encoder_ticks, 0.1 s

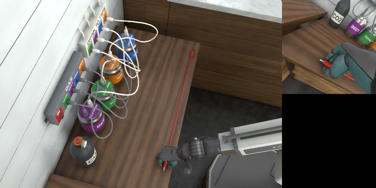R joints -34 62 36 -12 -25 31, 528 327 776, -3 15 -99, 97 25 1, 26, tips 16 27 122, 24 68 123, 6 68 123, -9 32 79, -18 32 70. Torso joints 709. Base. Camera 422 724 2155, 26 -42 -87, -85 -53 0
1664,2759,36,1914,1767,2402,26,16,27,122,24,68,123,6,68,123,-9,32,79,-18,32,70,709,0,0,2048

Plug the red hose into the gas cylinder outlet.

1666,2758,38,1919,1765,2396,18,15,31,122,24,66,123,6,63,123,-9,31,78,-18,32,70,708,0,0,2048
